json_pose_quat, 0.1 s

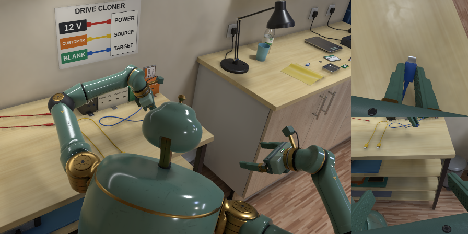R 360 -242 222, 41 76 -50, 91 -41 11, 110. L 630 173 77, 23 -47 -85, -90 -44 0, 16. Base. Camera -563 -185 938, 80 19 -57, 30 -95 12
{"right": {"position": [0.360, -0.242, 0.222], "rotation": [0.229, -0.711, -0.493, -0.445], "gripper": 0.110}, "left": {"position": [0.630, 0.173, 0.077], "rotation": [0.144, 0.816, -0.511, 0.229], "gripper": 0.016}, "base": [0.000, 0.000, 0.000]}

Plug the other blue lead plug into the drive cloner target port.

{"right": {"position": [0.359, -0.242, 0.223]}, "left": {"position": [0.635, 0.181, 0.080], "rotation": [0.121, 0.856, -0.439, 0.244], "gripper": 0.000}}
